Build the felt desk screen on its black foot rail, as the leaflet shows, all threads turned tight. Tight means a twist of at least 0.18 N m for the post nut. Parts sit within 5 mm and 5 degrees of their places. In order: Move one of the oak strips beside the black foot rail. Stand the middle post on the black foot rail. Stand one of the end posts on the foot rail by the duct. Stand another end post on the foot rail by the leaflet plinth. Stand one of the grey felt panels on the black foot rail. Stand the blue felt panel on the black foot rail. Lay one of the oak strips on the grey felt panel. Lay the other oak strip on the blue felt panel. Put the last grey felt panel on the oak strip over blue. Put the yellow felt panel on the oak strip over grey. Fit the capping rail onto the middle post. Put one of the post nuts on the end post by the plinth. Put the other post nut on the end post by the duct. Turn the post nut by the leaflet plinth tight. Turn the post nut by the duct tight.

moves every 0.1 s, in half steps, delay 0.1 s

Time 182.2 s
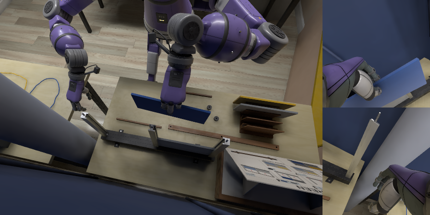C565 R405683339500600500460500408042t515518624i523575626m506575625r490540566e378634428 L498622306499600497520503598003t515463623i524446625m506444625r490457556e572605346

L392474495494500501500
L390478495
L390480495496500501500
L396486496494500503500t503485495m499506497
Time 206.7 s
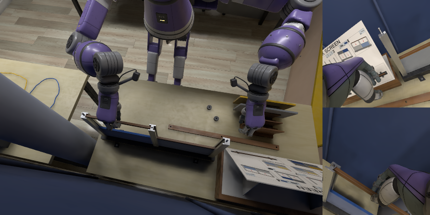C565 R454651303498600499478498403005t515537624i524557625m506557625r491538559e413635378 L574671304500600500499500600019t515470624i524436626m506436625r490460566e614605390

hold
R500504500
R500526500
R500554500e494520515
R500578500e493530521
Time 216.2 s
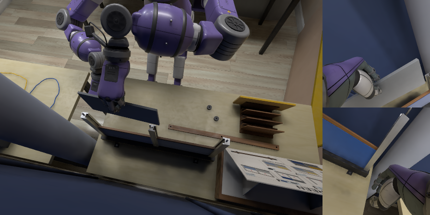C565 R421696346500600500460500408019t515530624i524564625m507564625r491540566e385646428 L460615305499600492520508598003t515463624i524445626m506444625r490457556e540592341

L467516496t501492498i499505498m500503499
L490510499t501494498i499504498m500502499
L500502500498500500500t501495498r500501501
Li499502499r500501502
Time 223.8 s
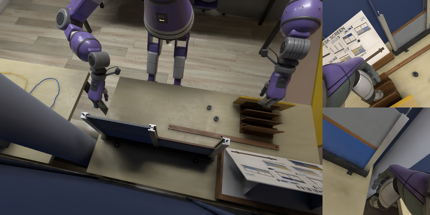C565 R421696346500600500460500408019t515530624i524564625m507564625r491540566e385646428 L603672335502600509519491598020t515471625i524436625m507436625r491460566e619593422

L560550522
L534542513
L513526506
hold
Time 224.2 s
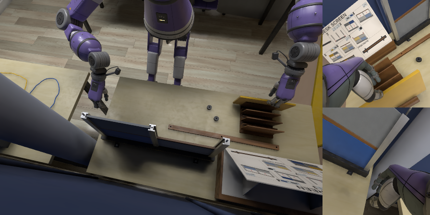C565 R422696346500600500460500408019t515530624i524564625m507564625r491540566e385646428 L616682339501599510520490598020t515471625i524436625m507436625r491460566e620595422

L500500500
hold
L500502500
L501514504502500500500
L501528506
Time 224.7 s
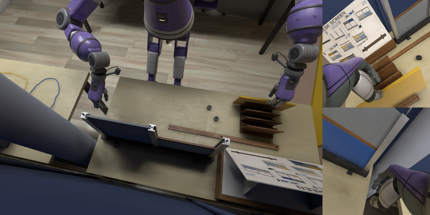C565 R421696346500600500460500408019t515530624i524564625m507564625r491540566e385646428 L617683340502599510520490598020t515471625i524436625m507436625r491460566e620596422

L501538508
L503538508
L503532508
L501526506500500498500
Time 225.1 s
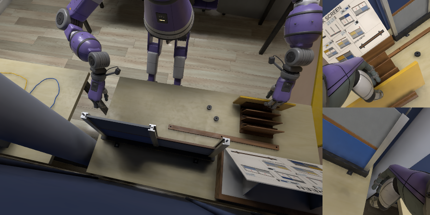C565 R421696346500600500460500408019t515530624i524564625m507564625r491540566e385646428 L617690341502599511520489597020t515471625i524436625m507436625r491460566e620597419

L501514504
hold
L500500500
hold
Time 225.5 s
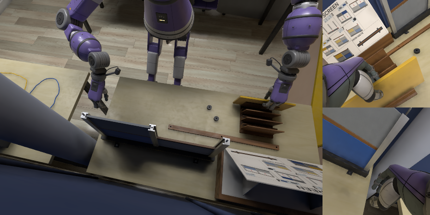C565 R421696346500600500460500408019t515530624i524564625m507564625r491540566e385646428 L617693342503599511520489597020t515471625i524436625m507436625r491460566e620597418

Lt500496500i500503500m499503500
Lt500493500i500505500m499505500
Li500505500m500505500
Lt500494500i500505500m500505500
Lt500496498i500502499m500502499
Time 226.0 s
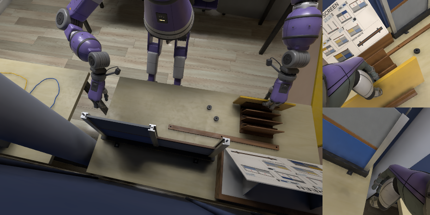C565 R421696346500600500460500408019t515530624i524564625m507564625r491540566e385646428 L617693342503599511520489597009t515465625i524440625m506441625r491460566e620597418

Lt501486495i499507498m500506497r500500498
L500496500t502478491i498510496m499510495r500500497
L499482496t503475489i498512495m499512494
L499462492t503475489i498513495m499513494r500500497
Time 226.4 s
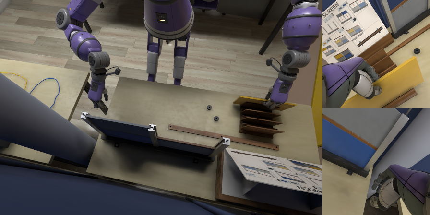C565 R421696346500600500460500408019t515530624i524564625m507564625r491540566e385646428 L617693342503599511520489597003t515461623i523443625m506443625r491460564e620597418

L496438486t503477489i498512495m500512494r500500497
L496422482t503478490m500511495
L489410479t502479491i497510496m499510495r499500497e497488525
L478410475498502500500t502481492i498509496e498496516
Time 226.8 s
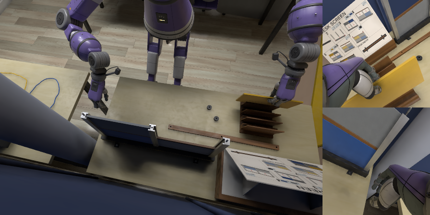C565 R421696346500600500460500408019t515530624i524564625m507564625r491540566e385646428 L617679339503599511520489597001t516460623i524444625m507443624r491460561e620594422

L457412468496502503500t502482493i498509497m498509496r500499497
L438418462496500503500t502484493i499508497m499508496
L424430460496500501500t502484494r500499498
L418436459494500501500t502485494r500499498
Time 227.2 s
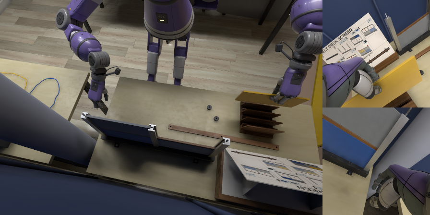C565 R421696346500600500460500408019t515530624i524564625m507564625r491540566e385646428 L606661332502600508520491598002t515461623i524443625m506443624r490459558e619593423

L413440458t501485494m500507497
L411440458496500503500r500499499
L411442458496500503500
L411442458494500501500
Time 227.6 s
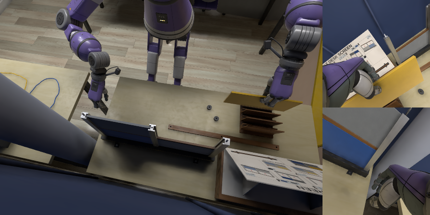C565 R421696346500600500460500408019t515530624i524564625m507564625r491540566e385646428 L588649323501600505520495598002t515461623i524443625m507443625r490458556e620594415

L409444456494502501500
L407446458494502501500
L407446458496500501500
L407446458496500501500
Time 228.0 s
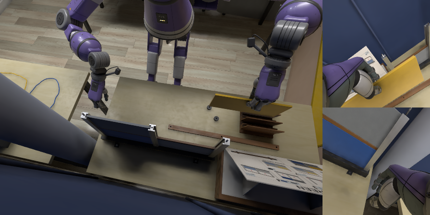C565 R421696346500600500460500408019t515530624i524564625m507564625r491540566e385646428 L569637314501600501521499598002t515461623i524443625m507443625r490457556e618598400

L407450458494500501500
L407452458494500501500e452508404
L406452461494500501500
L405454459494500501500
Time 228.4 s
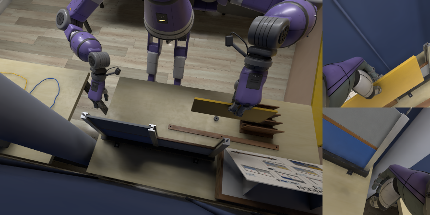C565 R421696346500600500460500408019t515530624i524564625m507564625r491540566e385646428 L550626305501600498520502598002t515461623i524443625m507443625r490457556e610602379

L405458459494500501500
L405462459494500501500
L407470458494500501500
L414480462494500503500
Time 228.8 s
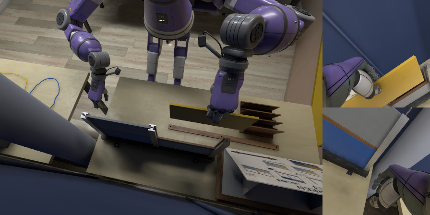C565 R421696346500600500460500408019t515530624i524564625m507564625r491540566e384647428 L529617296500600494520506598002t515461623i524443625m507443625r490457556e595602361

L438498472494500503500
L464512485494500503500
L485514492
L496506499498502502500
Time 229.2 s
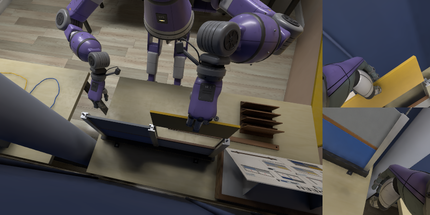C565 R421696346500600500460500408019t515530624i524564625m507564625r491540566e384647428 L518617291499600491520510598002t515461623i524443625m507443625r490457556e584602353

hold
hold
Lt501485495m499508496r500503502
hold
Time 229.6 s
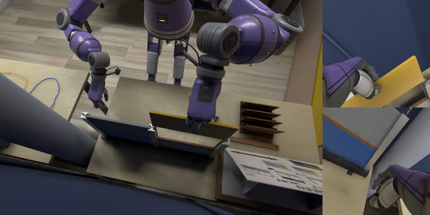C565 R421696346500600500460500408019t515530624i524564625m507564625r491540566e384647428 L517618291498599490521510597002t515461623i524443625m507443625r490457556e584602353

Lr500503502
Lr500503501
Lr500502501
hold
hold
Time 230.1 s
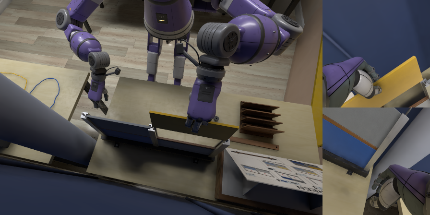C565 R421696346500600500460500408019t515530624i524564625m507564625r491540566e384647428 L517618291498599490521510597002t515461624i524443625m506443625r490462558e585602353

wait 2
L500510500504498499500e500496500
L502520500506498499500
L502524498
L502524500502500500500
